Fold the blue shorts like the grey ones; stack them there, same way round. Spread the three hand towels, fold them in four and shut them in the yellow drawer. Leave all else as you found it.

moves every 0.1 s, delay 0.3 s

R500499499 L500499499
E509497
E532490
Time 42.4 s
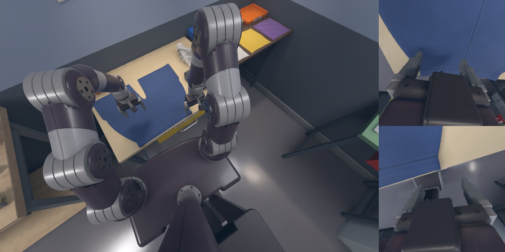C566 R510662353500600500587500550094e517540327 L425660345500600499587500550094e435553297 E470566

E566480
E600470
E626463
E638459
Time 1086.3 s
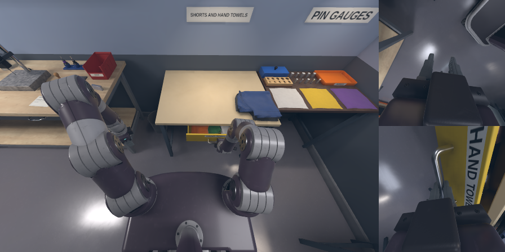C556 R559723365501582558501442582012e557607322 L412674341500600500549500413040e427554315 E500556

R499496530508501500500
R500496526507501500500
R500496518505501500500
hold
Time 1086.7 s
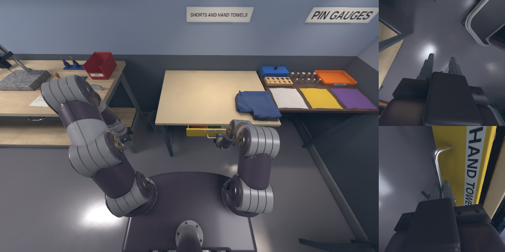C556 R559723377502576565501434576012e556611324 L412674341500600500549500413040e427554315 E500556

R499496506503501500500
hold
R499496505502501500500
hold
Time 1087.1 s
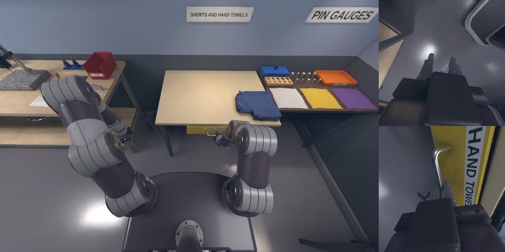C556 R559723381502573568501432573012e556613324 L412674341500600500549500413040e427554315 E500556

hold
R500496506
R500496508
R500496509
R500496509
R500496509
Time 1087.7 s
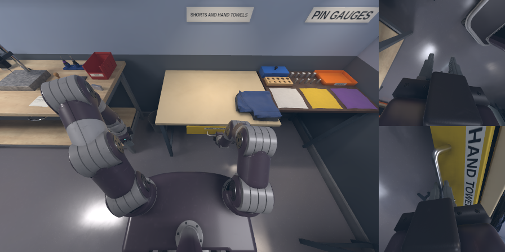C556 R559723382503573569501431573012e556614324 L412674341500600500549500413040e427554315 E500556

R500496509
R500496508
R500496508
R500496509
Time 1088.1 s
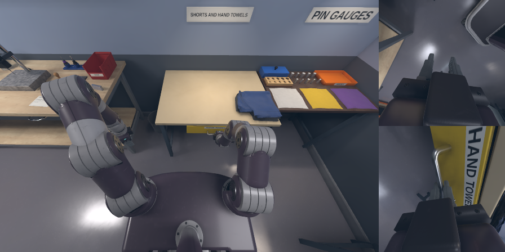C556 R559723384502573569501431573012e556614325 L412674341500600500549500413040e427554315 E500556

R500496509
R500496508
R500496508
R500496509
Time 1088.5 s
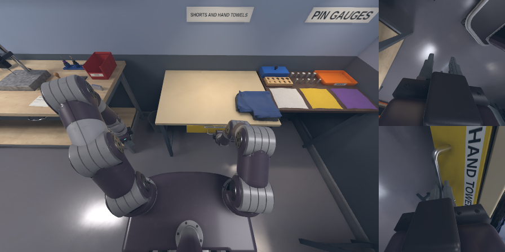C556 R559723385502573569501431573012e556614325 L412674341500600500549500413040e427554315 E500556

R500496509
R500496509
R500496510
R500500500500500500500
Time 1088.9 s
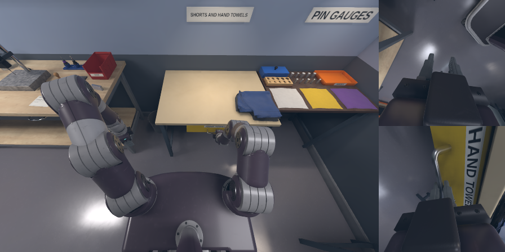C556 R560723386502573569501431573012e556615326 L412674341500600500549500413040e427554315 E500556

hold
hold
hold
hold
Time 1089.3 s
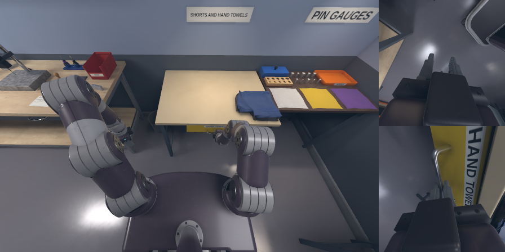C556 R560723386503573568501432573012e556615326 L412674341500600500549500413040e427554315 E500556

hold
R500499500500500500510
hold
hold
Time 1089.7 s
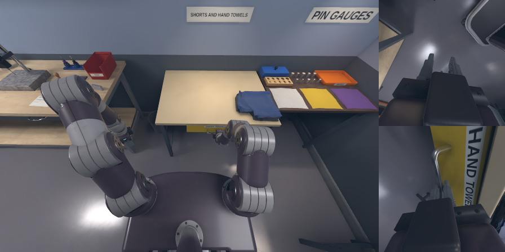C556 R560723386503573568501432573012e556614326 L412674341500600500549500413040e427554315 E500556

hold
R500499498500500500512
R500498498
R500496496
